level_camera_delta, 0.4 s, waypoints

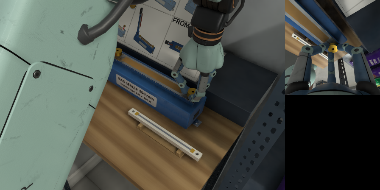R 141 419 447, 0 100 -1, 91 0 -41, 21, tips 0 -18 146, 14 14 146, -17 4 146. Base. Camera 517, 3 70 72, 100 -4 0

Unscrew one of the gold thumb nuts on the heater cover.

R502500502500449499487t499517492i487472486m528504487 B500500500
